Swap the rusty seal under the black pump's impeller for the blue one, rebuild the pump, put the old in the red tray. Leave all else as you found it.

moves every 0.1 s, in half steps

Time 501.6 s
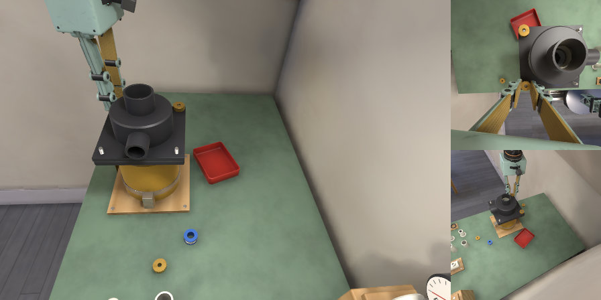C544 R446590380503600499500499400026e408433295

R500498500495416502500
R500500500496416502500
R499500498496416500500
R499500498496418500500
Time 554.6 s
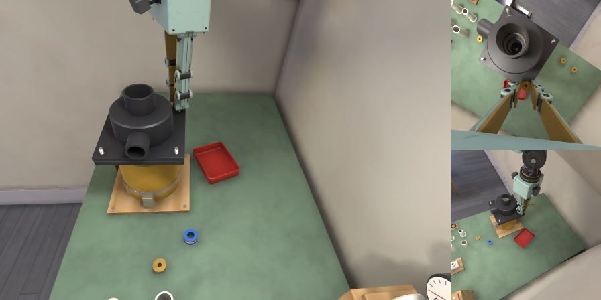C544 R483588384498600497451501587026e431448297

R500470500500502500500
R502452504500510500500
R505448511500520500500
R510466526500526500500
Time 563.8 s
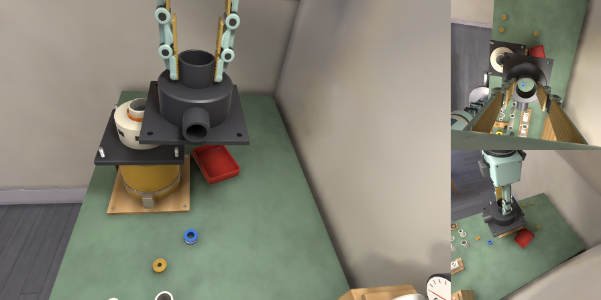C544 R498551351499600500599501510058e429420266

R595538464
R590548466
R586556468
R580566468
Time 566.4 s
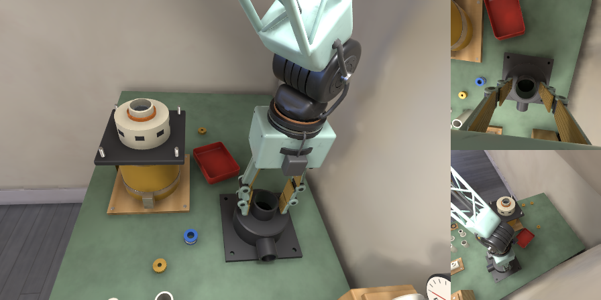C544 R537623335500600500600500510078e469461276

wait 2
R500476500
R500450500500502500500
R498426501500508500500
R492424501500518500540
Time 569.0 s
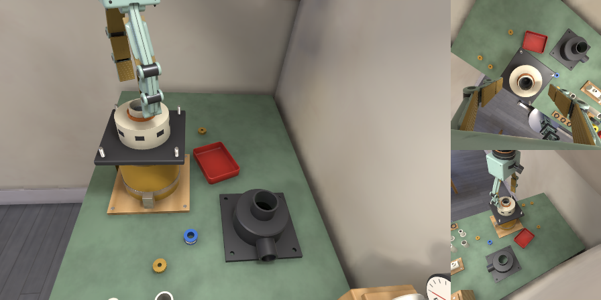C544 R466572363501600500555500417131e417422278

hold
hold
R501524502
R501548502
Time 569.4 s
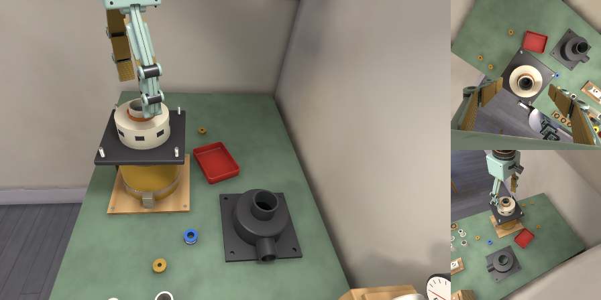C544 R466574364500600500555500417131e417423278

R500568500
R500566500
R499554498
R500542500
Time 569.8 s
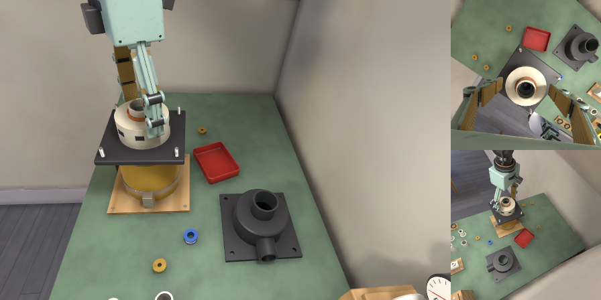C544 R466587364500600500555500417131e420429284

R500522500
hold
R500500500
hold
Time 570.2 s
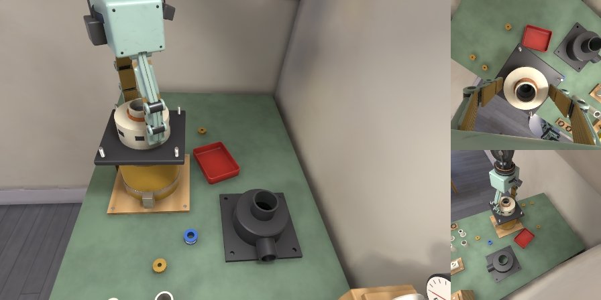C544 R466590364500600500555500417131e421430285

R500500500500500500460
R499500498500500500460
R500500500500500500460
R500500500500500500460
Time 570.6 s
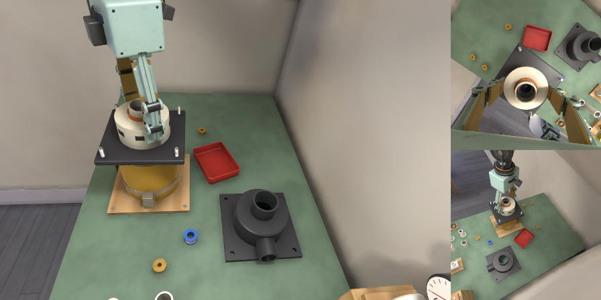C544 R466590364500600500555500417111e421430285

R500500500500500500490
R500500500500500500490
R500500500500500500490
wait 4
R500478500
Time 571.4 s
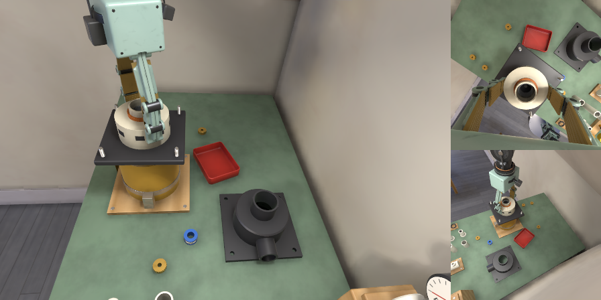C544 R466590364500600500555500417111e421430285

R500456500
R500438500
R501436502
R500428504498506501500
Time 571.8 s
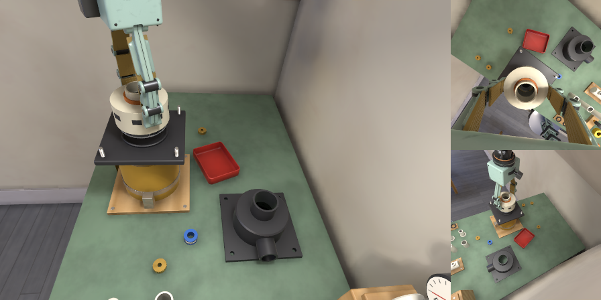C544 R466578364500600501555500417111e419425280

R500418515498512501500
R498436540498516501500
R498464569498520501500
R498500593500524500500
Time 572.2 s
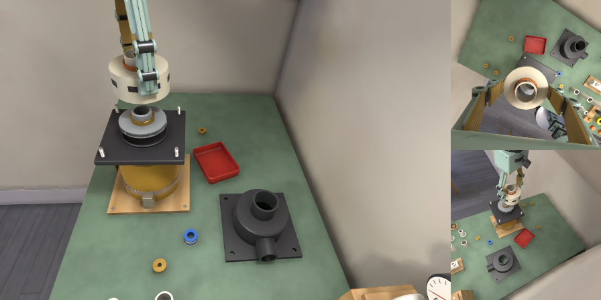C544 R466566373500600499544499410111e416424281

R497524605500526500500
R498544608502528499500
R498554608504528498500
R497564600505528498500
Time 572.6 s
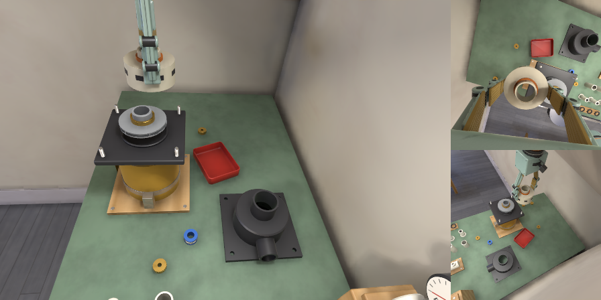C544 R466574395499600497525498403111e419441297

R498572593505528498500
R498586584505528498500
R499594575506528499500
R498600564506528499500
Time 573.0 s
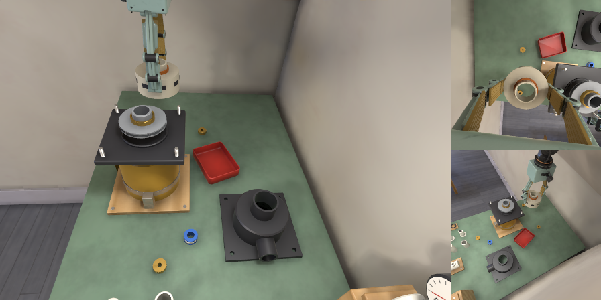C544 R465591411499600498505498400111e421461311

R501604555505528498500
R500612544504528498500
R500616533504530498500
R500618524504530498500
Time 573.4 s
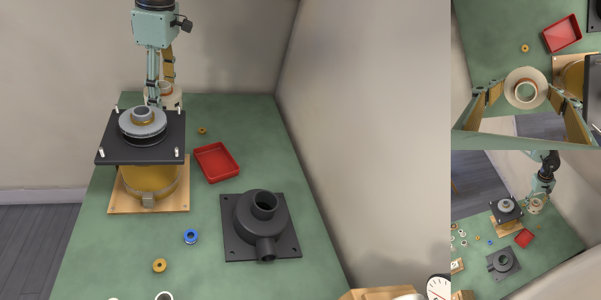C544 R466613419500600498483498401111e423479321

R498614516504528498500
R498600510504522498500
R497584503504516498500
R498560501
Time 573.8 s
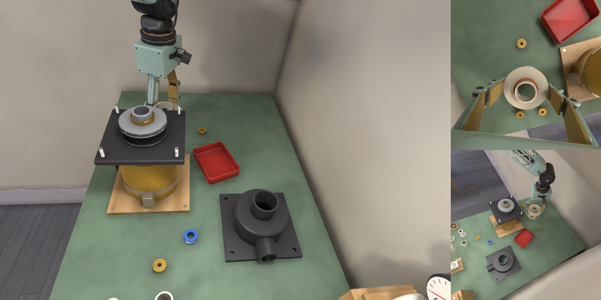C544 R465632421500600499469499405111e424492326

R500544500502504499500
R500522500
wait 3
R500504500500500500519
hold
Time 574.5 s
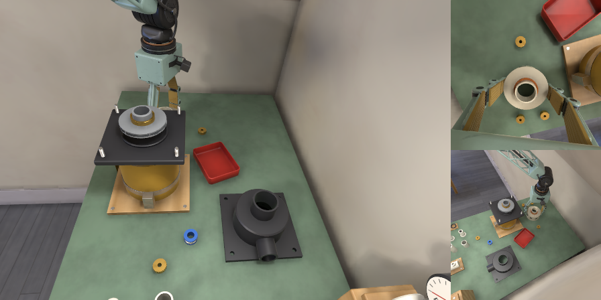C544 R465636421500600500468500405111e424495326

hold
hold
hold
hold
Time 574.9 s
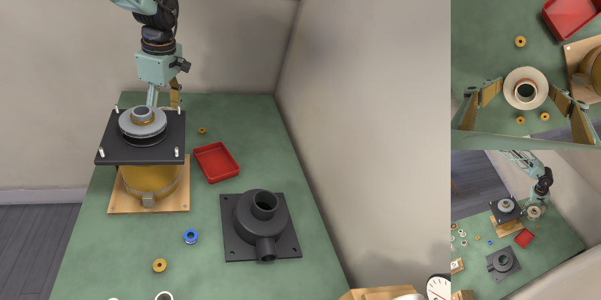C544 R465637421500600500468500405130e424495326

hold
hold
R500474500
R500446500
R500422500
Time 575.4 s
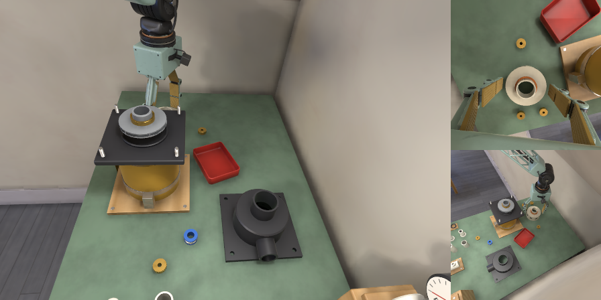C544 R465629421501600500468500405130e424492325

R499420498500504500488
R500410491500524500500
R501394482498546501500
R501386462499562503500
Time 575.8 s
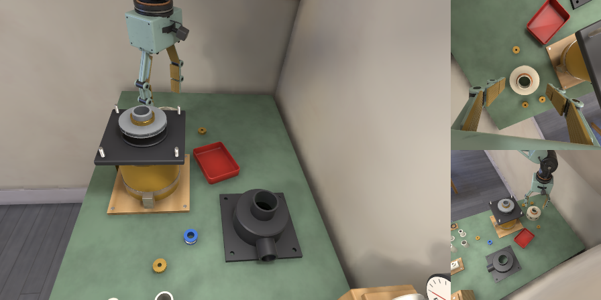C544 R465613420501600501453501412118e422479321

R501388440499570503500
R503394415498572501500
R503404400496572502500
R503418389496572502500
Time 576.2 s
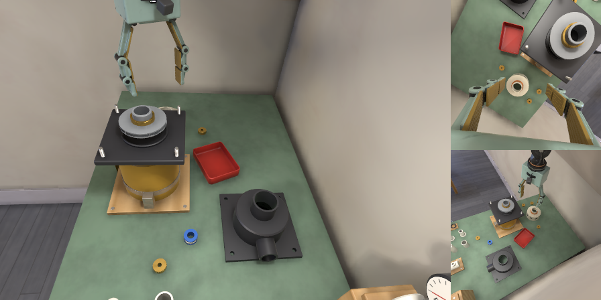C544 R466589401501600502413502451118e420454307

R503422385496572502500
R501428381496572502500
R504436382495572504500
R503450385495566504500
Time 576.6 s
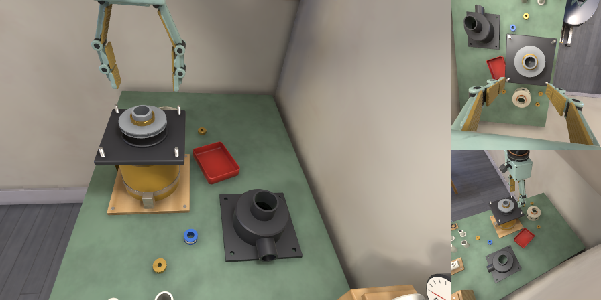C544 R466575377501600503400501501118e418431288

R503468400495556502500
R502500427495544502500
R502520455495532502500
R503524481494516501500
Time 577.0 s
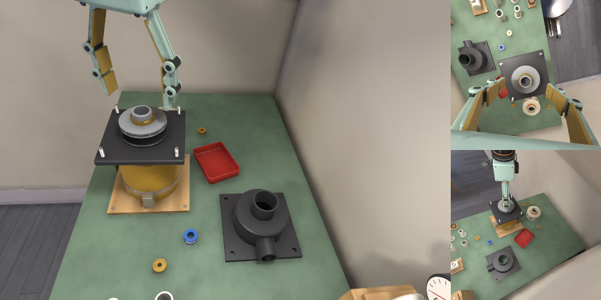C544 R466575364500600502405500530118e417422278

R501512493494506501500
hold
R501504502
hold
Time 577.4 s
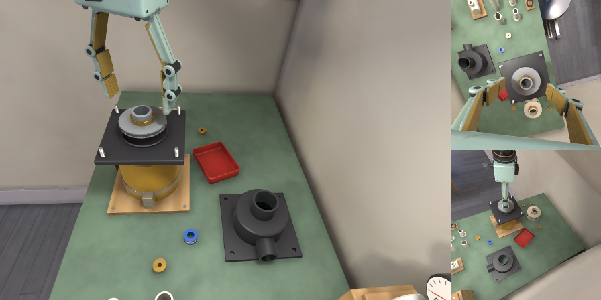C544 R466576364500600500405500531118e418424279

hold
hold
R500518500
R502538499
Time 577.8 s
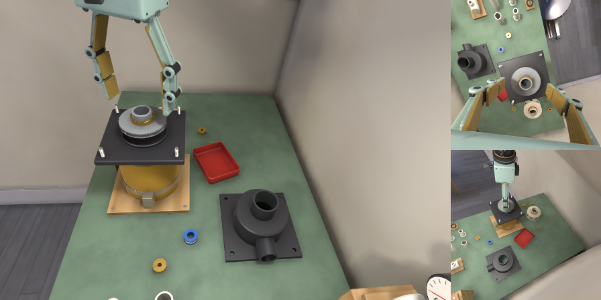C544 R466578364500600500405500531118e418424280

R502552499
R500550500
R497542499
R500534500
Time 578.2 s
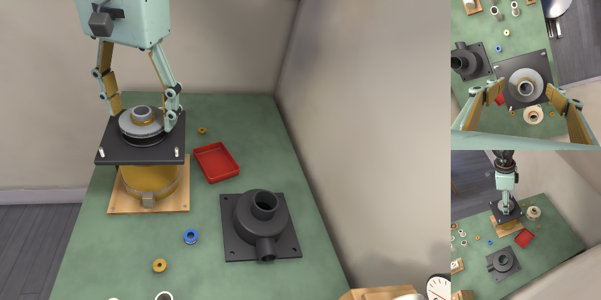C544 R466588364500600499405500531118e420429284

R500516500
hold
R500500500
hold
R500500500500500500460
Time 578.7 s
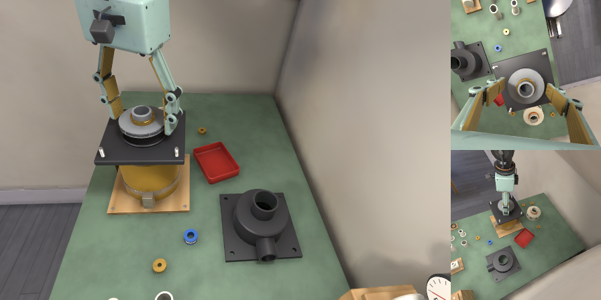C544 R466589364500600500405500531118e421430285

R500500500500500500460
R500500500500500500460
R500500500500500500460
R500500500500500500460
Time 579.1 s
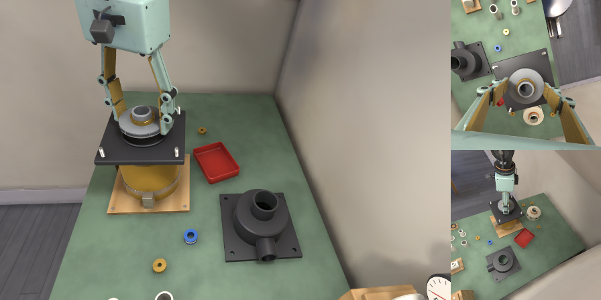C544 R466589364500600500405500531098e421430285

R500500500500500500490
R500500500500500500490
R500500500500500500490
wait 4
R500500500500466500500
R500500500500432500500
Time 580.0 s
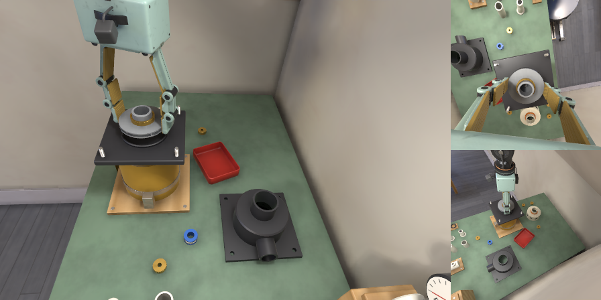C544 R466589364500600500401500516098e421430284

R500500500500416500500
R500500500500414500500
R500500500500414500500
R500500500500416500500
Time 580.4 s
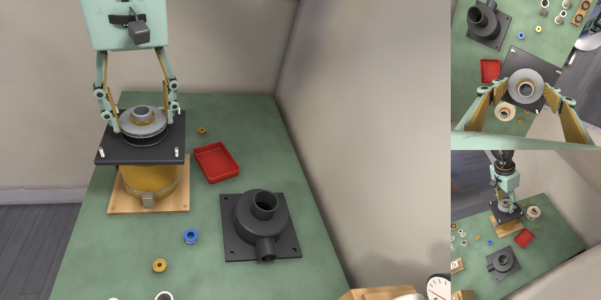C544 R466589364500600500410500456098e421429284

R500500500500416500500
R500500500500416500500
R500500500500416500500
R500500500500416500500
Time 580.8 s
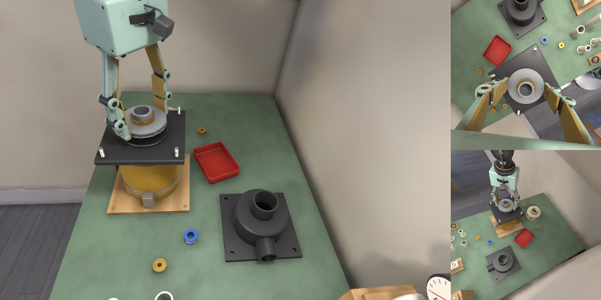C544 R466589364500600500452500412098e421429284

R500500500500416500500
R500500500500416500500
R500500500500416500500
R500500500500416500500
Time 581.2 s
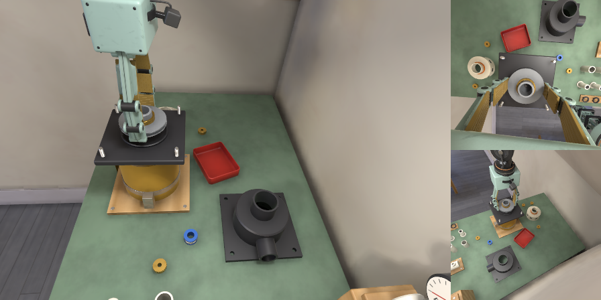C544 R466589364500600500511500401098e421429284

R500500500500416500500
R500500500500416500500
R500500500500416500500
R500500500500416500500
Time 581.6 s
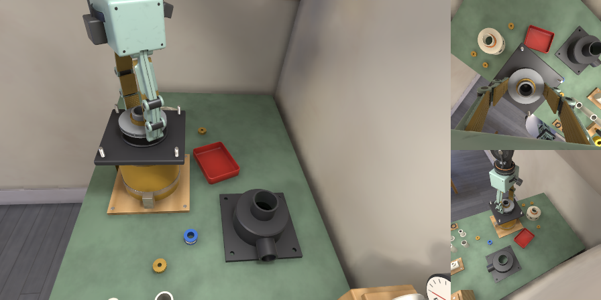C544 R466589364500600500566500425098e421429284

R500500500500416500500
R500500500500416500500
R500500500500416500500
R500500500500418500500
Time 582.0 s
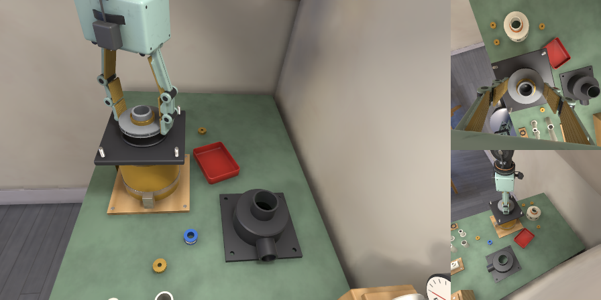C544 R466589364500600500597500477098e421429284

R500500500500416500500
R500500500500416500500
R500500500500416500500
R500500500500416500500
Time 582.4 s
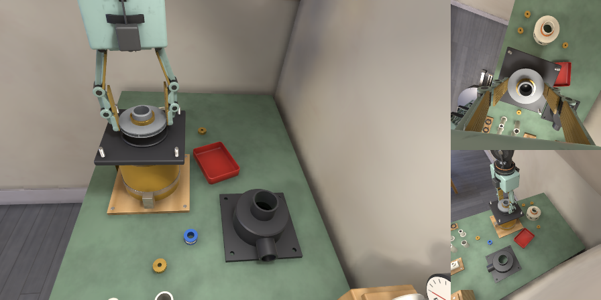C544 R466589364500600500593500536098e421429284

R500500500500416500500
R500500500500416500500
R500500500500416500500
R500500500500416500500
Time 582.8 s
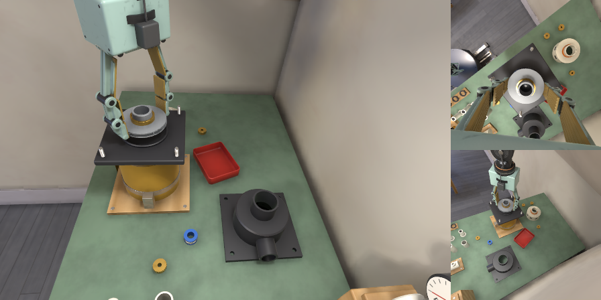C544 R466589364500600500555500583098e421429284

R500500500500416500500
R500500500500416500500
R500500500500416500500
R500500500500416500500
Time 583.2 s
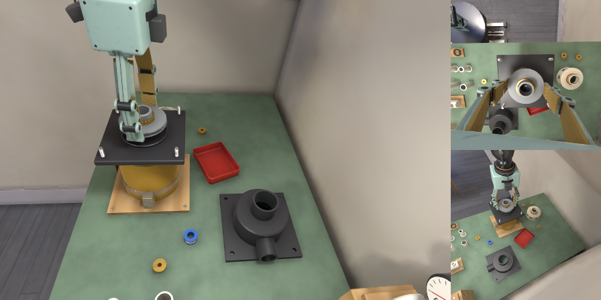C544 R466589364500600500498500600098e421429284

R500500500500416500500
R500500500500416500500
R500500500500416500500
R500500500500416500500
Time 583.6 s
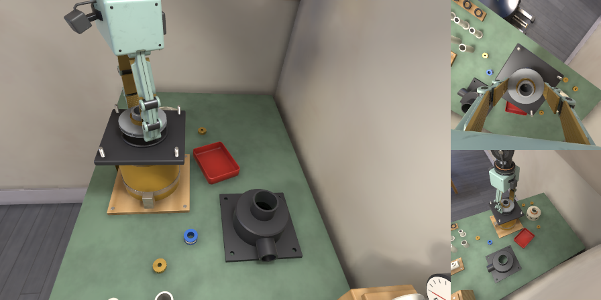C544 R466589364500600500441500581098e421429284

R500500500500438500500
R500500500500470500500
hold
hold
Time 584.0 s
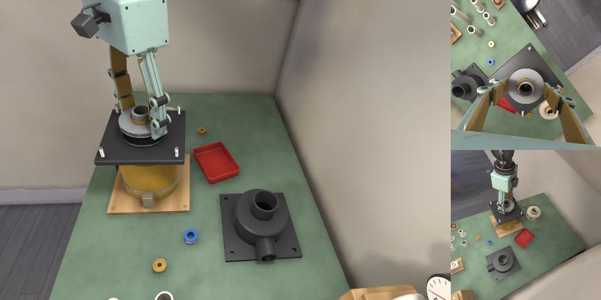C544 R466589364500600500425500566098e421429284

R500500500500500500511
hold
hold
hold
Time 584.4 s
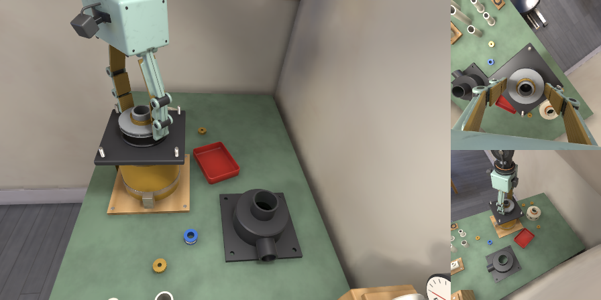C544 R466589364500600500425500566109e421429284

hold
R500500500500522500500
R500500500500554500500
R500500500500576500500
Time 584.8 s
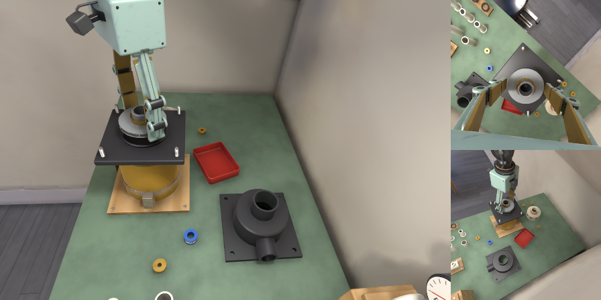C544 R466589364500600500444500583109e421429284

R500500500500584500500
R500500500500584500500
R500500500500584500500
R500500500500584500500
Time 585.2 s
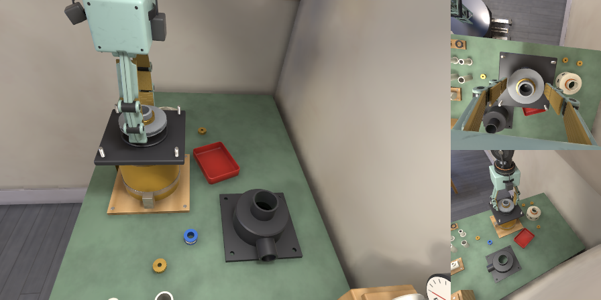C544 R466589364500600500501500600109e421429284

R500500500500584500500
R500500500500582500500
R500500500500582500500
R500500500500584500500
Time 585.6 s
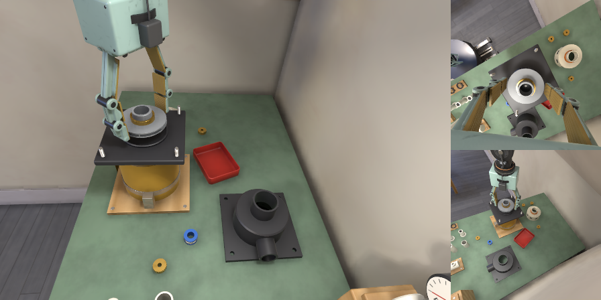C544 R466589364500600500558500582109e421429284

R500500500500584500500
R500500500500584500500
R500500500500582500500
R500500500500582500500
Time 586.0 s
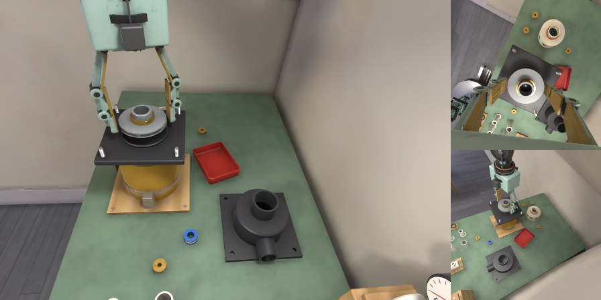C544 R466589364500600500594500534109e421429284

R500500500500584500500
R500500500500584500500
R500500500500584500500
R500500500500582500500
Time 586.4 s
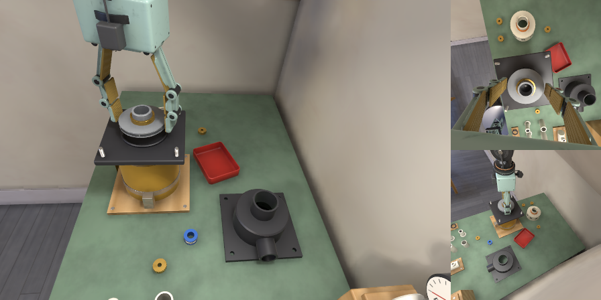C544 R466589364500600500597500474109e421429284

R500500500500582500500
R500500500500582500500
R500500500500584500500
R500500500500584500500
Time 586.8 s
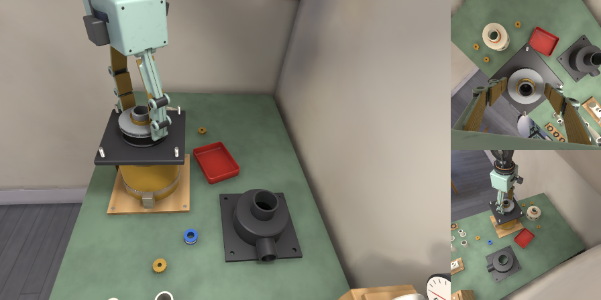C544 R466589364500600500565500424109e421429284

R500500500500584500500
R500500500500582500500
R500500500500582500500
R500500500500582500500
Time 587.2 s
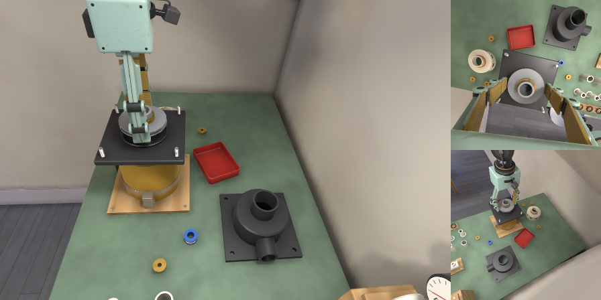C544 R466589364500600500510500401109e421429284

R500500500500584500500
R500500500500578500500
R500500500500550500500
hold
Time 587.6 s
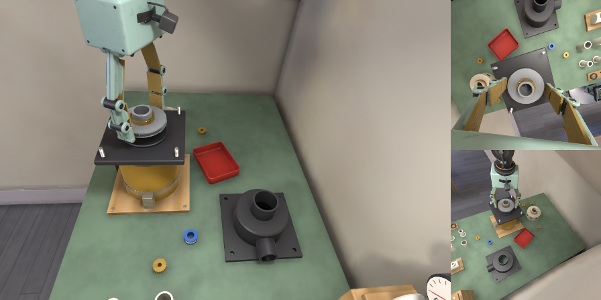C544 R466589364500600500466500406109e421429285

hold
R500500500500500500460
R500500500500500500460
R500500500500500500460
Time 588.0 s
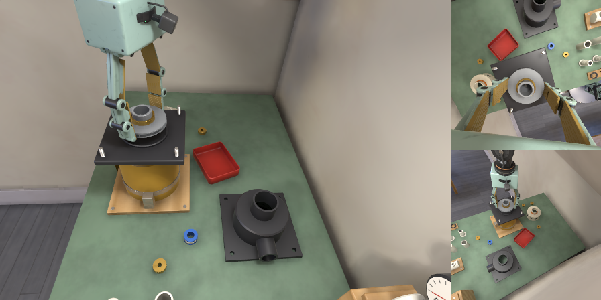C544 R466589364500600500466500406099e421430285

R500500500500498500460
R500500500500500500490
R500500500500500500490
R500500500500500500490
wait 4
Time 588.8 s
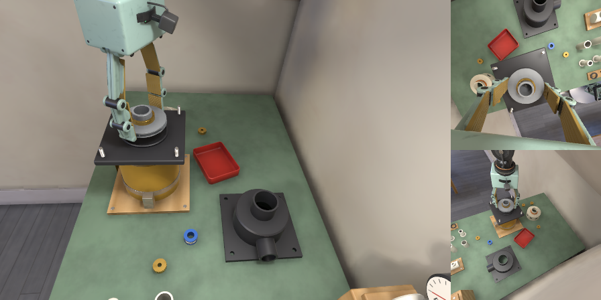C544 R466589364500600500466500406099e421429285

R500500500500466500500
R500500500500430500500
R500500500501412502500
R500500500501414502500
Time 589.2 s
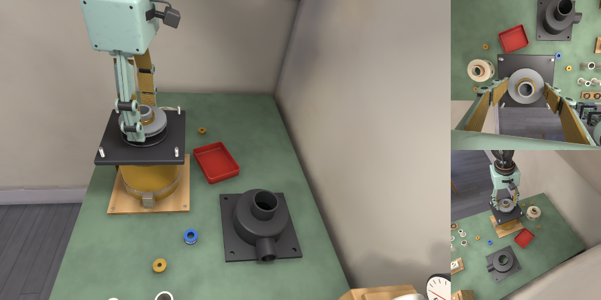C544 R466589364500600500498500400099e421429284

R500500500500416500500
R500500500502416499500
R500500500500416500500
R500500500500418500500
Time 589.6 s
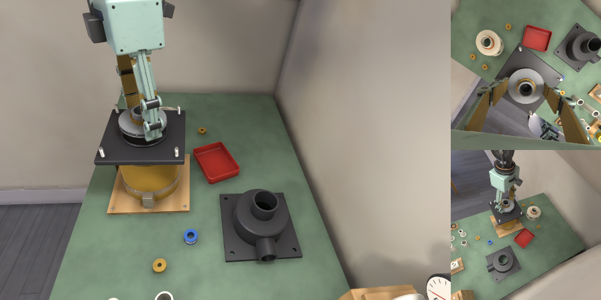C544 R466589364500600500562500422099e421429284

R500500500500418500500
R500500500500418500500
R500500500500416500500
R500500500500414500500
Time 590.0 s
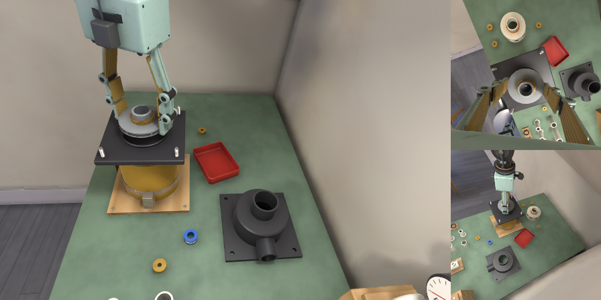C544 R466589364500600500596500471099e421429284

R500500500500414500500
R500500500500416500500
R500500500500416500500
R500500500500414500500
